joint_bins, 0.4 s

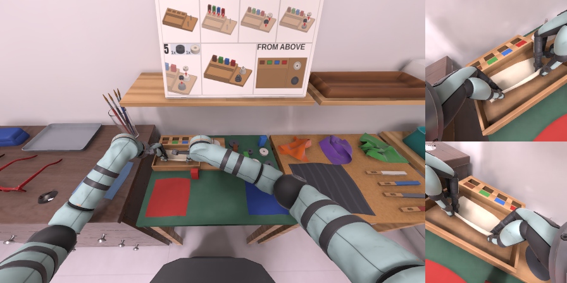R joints 64 10 -54 76 50 -81 102, 549 113 32, -12 38 -92, 99 -3 -14, 0, tips 13 32 104, 14 43 105, 5 38 53. L joints 32 36 -13 97 71 -86 57, 552 214 32, -14 -37 -92, -99 3 14, 0, tips 13 -36 105, 14 -47 106, 5 -38 53. Torso joints 192. Base. Head 0 37. Camera 179 1 568, 67 0 -75, 0 -100 0

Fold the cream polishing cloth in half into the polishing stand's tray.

128 128 128 128 128 128 128 32 127 109 133 125 151 133 128 127 134 128 128 128 128 128 128 128 34 127 152 132 124 106 133 128 128 134 128 128 128 128 128 128
